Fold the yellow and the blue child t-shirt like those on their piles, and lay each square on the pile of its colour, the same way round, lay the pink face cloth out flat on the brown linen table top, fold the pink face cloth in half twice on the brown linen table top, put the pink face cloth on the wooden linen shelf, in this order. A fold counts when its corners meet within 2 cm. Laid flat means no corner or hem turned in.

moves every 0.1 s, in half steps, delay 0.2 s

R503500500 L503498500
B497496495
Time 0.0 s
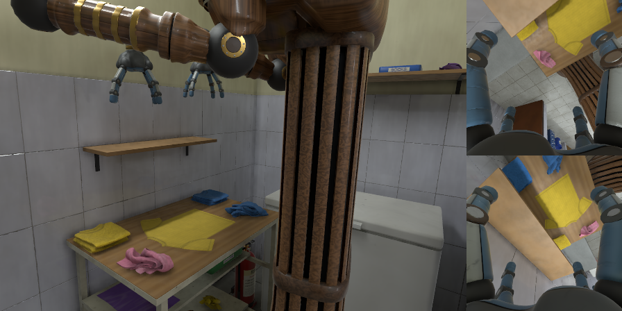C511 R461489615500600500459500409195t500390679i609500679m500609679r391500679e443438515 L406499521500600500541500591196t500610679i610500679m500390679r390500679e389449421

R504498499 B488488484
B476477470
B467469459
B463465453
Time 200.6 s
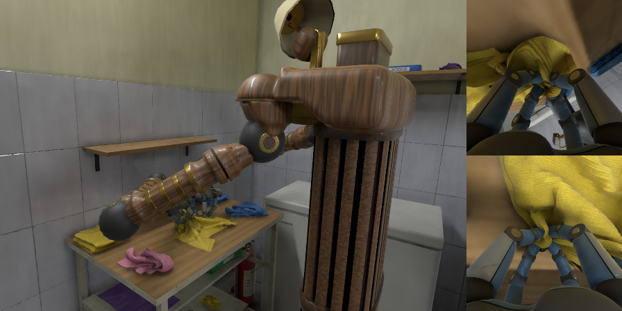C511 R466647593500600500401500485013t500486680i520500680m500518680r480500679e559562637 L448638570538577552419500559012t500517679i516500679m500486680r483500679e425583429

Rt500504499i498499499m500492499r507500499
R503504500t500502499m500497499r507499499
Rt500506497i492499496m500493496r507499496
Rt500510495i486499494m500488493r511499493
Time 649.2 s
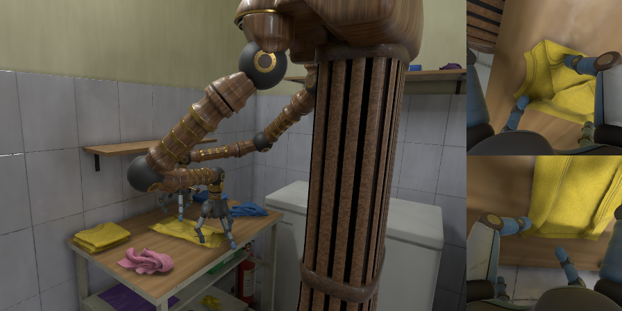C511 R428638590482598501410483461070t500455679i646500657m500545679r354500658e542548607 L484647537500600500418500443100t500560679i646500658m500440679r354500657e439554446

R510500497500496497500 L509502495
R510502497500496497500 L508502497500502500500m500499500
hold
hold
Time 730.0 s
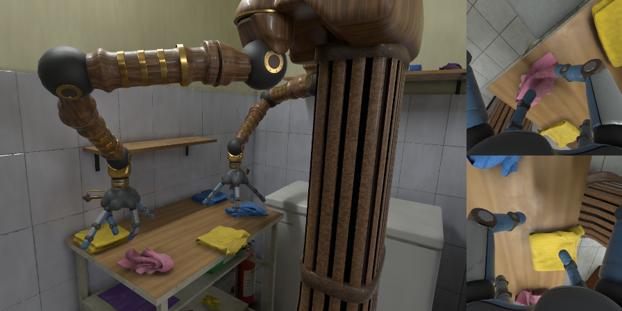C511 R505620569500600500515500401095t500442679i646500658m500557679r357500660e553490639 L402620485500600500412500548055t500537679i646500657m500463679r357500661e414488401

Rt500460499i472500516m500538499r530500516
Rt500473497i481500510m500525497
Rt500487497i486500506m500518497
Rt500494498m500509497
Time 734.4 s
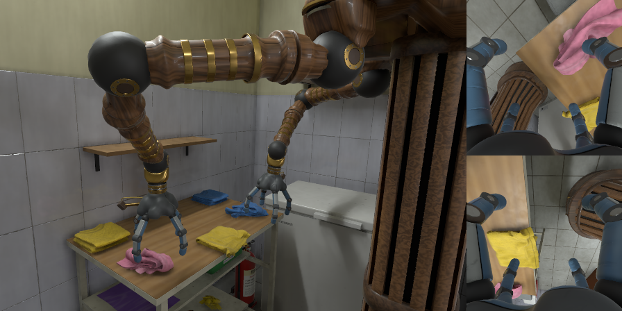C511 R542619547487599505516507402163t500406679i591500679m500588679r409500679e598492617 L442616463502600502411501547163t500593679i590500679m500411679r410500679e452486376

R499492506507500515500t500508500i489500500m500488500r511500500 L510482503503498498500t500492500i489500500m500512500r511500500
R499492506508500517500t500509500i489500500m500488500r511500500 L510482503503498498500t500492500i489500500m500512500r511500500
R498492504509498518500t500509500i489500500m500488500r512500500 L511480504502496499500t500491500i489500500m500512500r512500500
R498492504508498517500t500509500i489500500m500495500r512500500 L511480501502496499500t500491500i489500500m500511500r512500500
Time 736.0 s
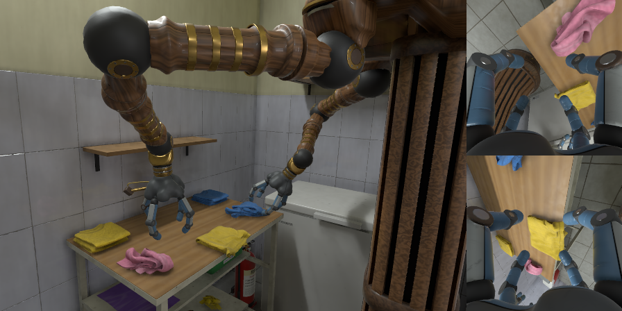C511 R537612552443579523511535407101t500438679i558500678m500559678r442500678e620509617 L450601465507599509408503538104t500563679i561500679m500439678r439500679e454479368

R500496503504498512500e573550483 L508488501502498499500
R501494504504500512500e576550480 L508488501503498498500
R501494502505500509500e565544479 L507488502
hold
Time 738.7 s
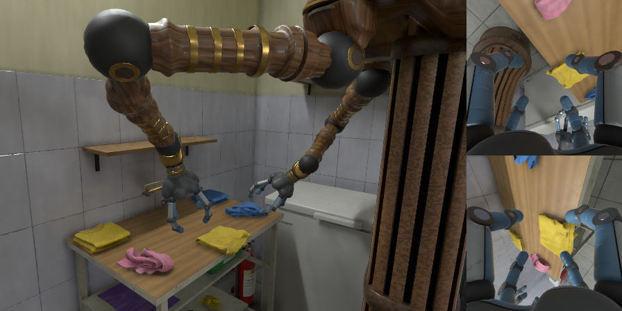C511 R535610553434570527507542409104t500438679i562500679m500562678r438500679e637522613 L468599480523593530411508545104t500562679i562500679m500439678r438500679e455482368

L570484562533506484500e501530504
L569478565534502485500e501530504
L569474568537500486500e501532507
L563468567537498486500e502536506
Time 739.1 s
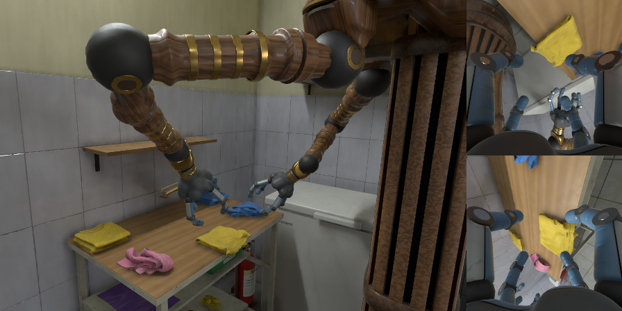C511 R535610553434570527507542409104t500438679i562500679m500562678r438500679e637521613 L483595495534580549413507550104t500562679i562500679m500439678r438500679e454487369

L558464567538494487500e504540502
L549462566538490490500e505544503
L538462561537486491500e507546502
L530462558535482493500e508548501
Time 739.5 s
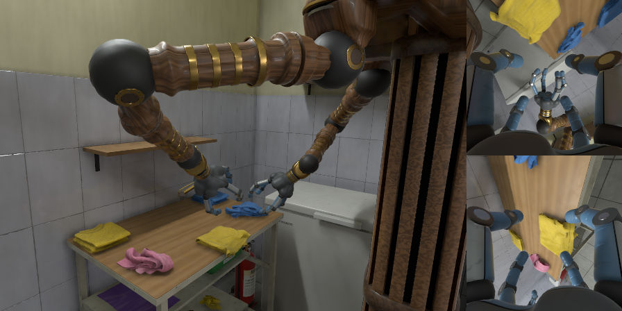C511 R535610553434570527507541409104t500438679i562500679m500562678r438500679e637522613 L495587510538560570412501547104t500562679i562500679m500439678r438500679e454493372

L521466552532478495500
L510470545529476498500e510548503
L501478537526474500500e514556499
L492486529520470502500e514552502
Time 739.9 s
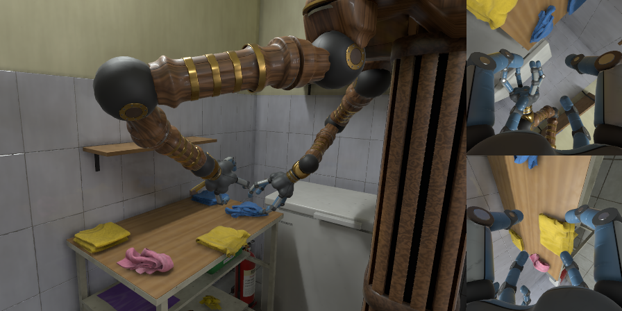C511 R535610553434570527507541409104t500438679i562500679m500562678r438500679e637521613 L499579523528541587406494533104t500562679i562500679m500438678r438500679e455500374

L488494520512468503500e511544507
L486506511507466505500e509542508
L482514504502466506500e509540511
L481524495496468508500e509536511
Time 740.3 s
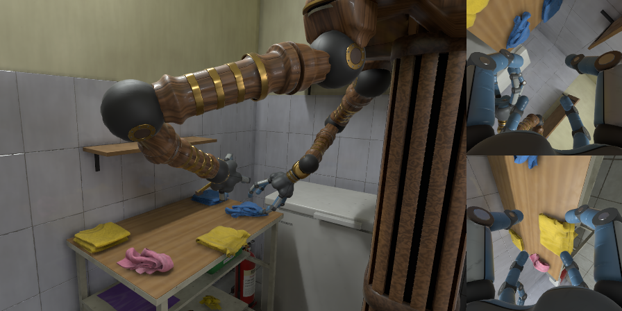C511 R535610553434570527507541409104t500438679i562500679m500562678r438500679e637521613 L496578528506532595401489510105t500562679i562500679m500438678r438500679e457509375

L483532485492470509500e509534511
L484536477487472510500e508532514
L489542470482472509500e507532515
L493544465479476509500e507528515
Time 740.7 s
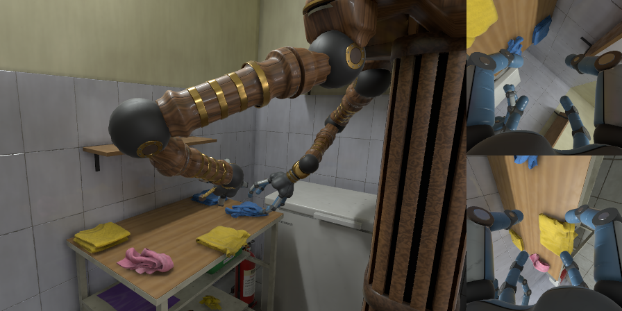C511 R535610553434570527507541409104t500438679i562500679m500562678r438500679e637521613 L490585525483537591402483489105t500562679i562500679m500438678r438500679e459516376

L497546461476478509500e507526515
L501546459476482509500e507524515
L505544455475484507500e506522513
L507540454475486507500e506522513
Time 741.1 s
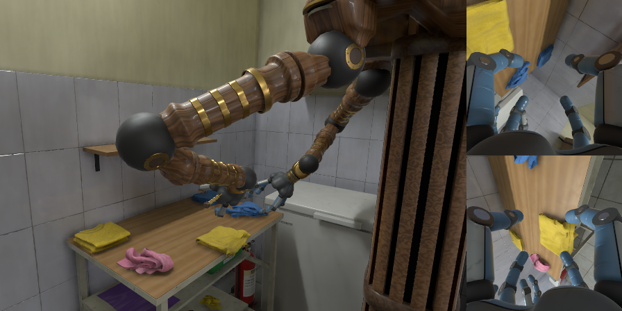C511 R535610553434570527507541409104t500438679i562500679m500562678r438500679e637521613 L489595517466549580406474477105t500562679i562500679m500438678r438500679e461522378

L508536455475490507500e504518512
L509534457477492506500e504516512
L512528460478492505500e504516512
L511522466480494503500e504514512
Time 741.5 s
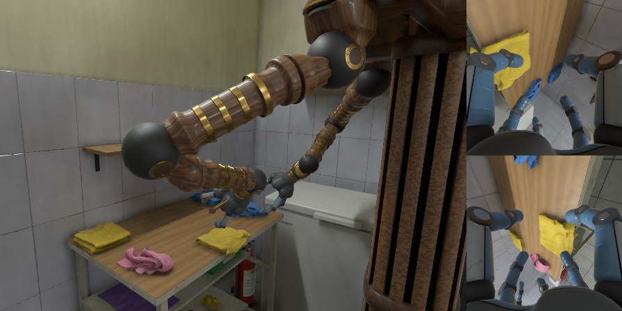C511 R535610553434570527507541409104t500438679i562500679m500562678r438500679e637521613 L490604507458561567410465475105t500562679i562500679m500438678r438500679e462526380

L509518470482496504500e503510510
L509516475485498504500e502508509
L508510481488498502500e501506507
L506506488e501504504
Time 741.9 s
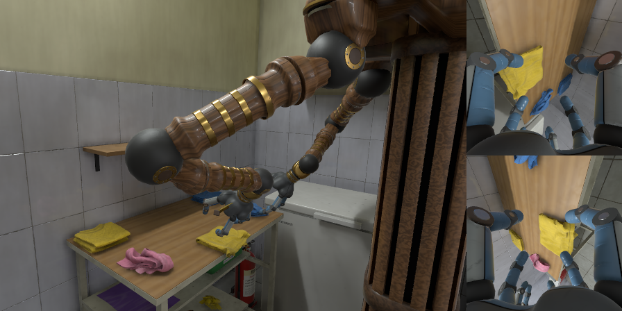C511 R535610553434570527507541409104t500438679i562500679m500562678r438500679e637521613 L491609500454568557411460477105t500562679i562500679m500438678r438500679e463529381

L502502493e500500503
L502500496498500501500e500500503
hold
hold
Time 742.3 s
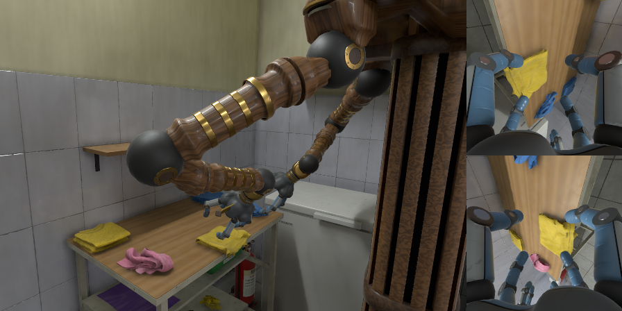C511 R535610553434570527507541409104t500438679i562500679m500562678r438500679e637521613 L492610498454570555412459478105t500562679i562500679m500438678r438500679e464529381

hold
hold
hold
L499500498
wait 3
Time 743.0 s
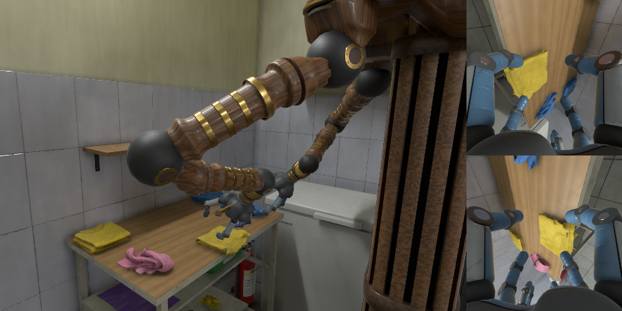C511 R535610553434570527507541409104t500438679i562500679m500562678r438500679e637521613 L492610498454570555412458478105t500562679i562500679m500438678r438500679e464529382

R502502499 L502502499
R502512499e507514499 L502512499e498512501
R502524499e506528501 L502524499e498526501
R502536499e501536502 L502536499e500538500
R502546499e499540498 L502544499e501542502
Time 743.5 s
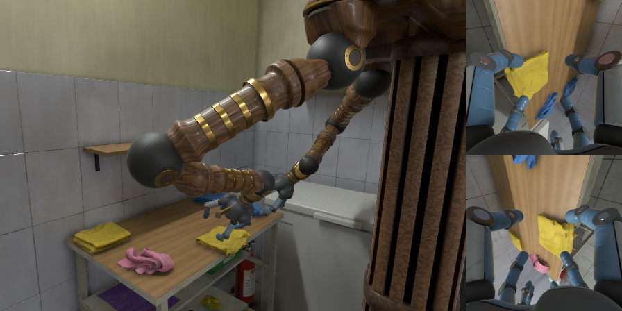C511 R535613553434570527507541409104t500438679i562500679m500562678r438500679e638525612 L492613498454570555412458478105t500562679i562500679m500438678r438500679e464532382

R502546499e499542498 L502546499e501540502
R502540499e500538500 L502540499e498538501
R502536499e498538501 L500538497e498538501
R500538497e498538501 L500538497e498538501
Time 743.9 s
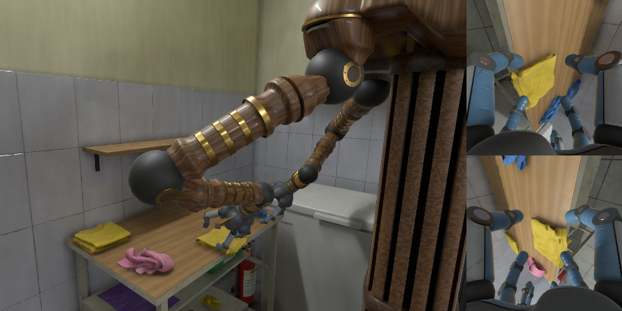C511 R535623553433570527507541409104t500438679i562500679m500562678r438500679e638534612 L492623498454570555412458478105t500562679i562500679m500438678r438500679e464541382

R500536497e498536501 L502534499e498536501
R502536499e498536501 L502534499e498536501
R502536499e498536501 L502538499e498538501
R502536499e498536501 L502538499e500538500
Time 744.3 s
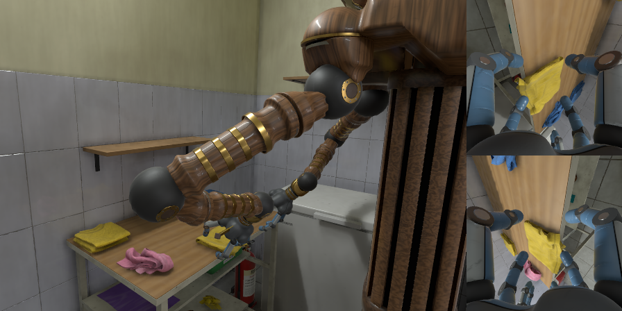C511 R535632553433570527507541409104t500438679i562500679m500562678r438500679e638542612 L492632498454570555412458478105t500562679i562500679m500438678r438500679e464550382

R502534499e498536501 L502534499e500536500
R502536499e498536501 L502534499e498536501
R502536499e498536501 L502534499e498536501
R502534499e498536501 L502534499e498536501
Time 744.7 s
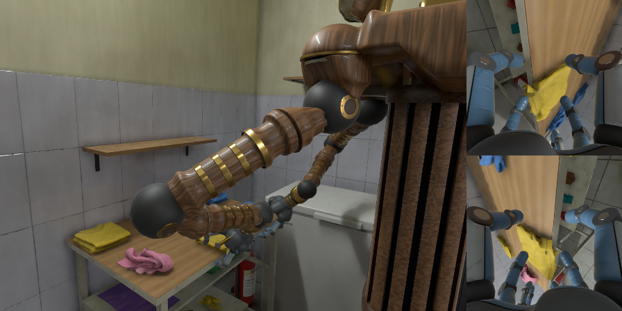C511 R535640553433570527507541409104t500438679i562500679m500562678r438500679e638551612 L492640498454570555412458478105t500562679i562500679m500438678r438500679e464558382

R502528499e500532503 L502530499e497534500
R502518499e498524504 L502518499e497526500
hold
hold
